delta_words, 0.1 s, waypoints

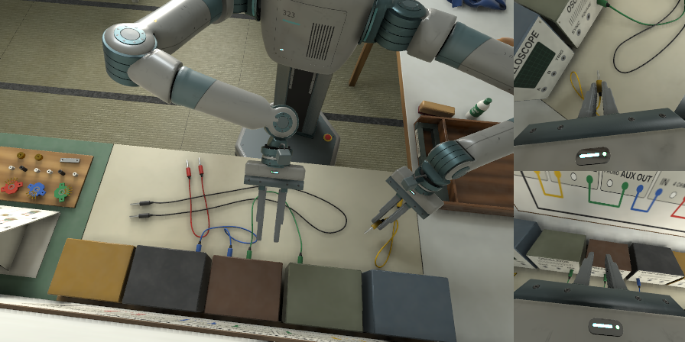R 31 711 158, -9 57 -82, -99 0 11, 28. L 353 854 226, -33 89 -32, -55 9 83, 13. Camera 925, 1 91 41, 100 -1 0

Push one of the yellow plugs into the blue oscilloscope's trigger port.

R right 0 L left 11 down 5 near 19 tipnear 3 ccw 23 tipleft 7 close 13
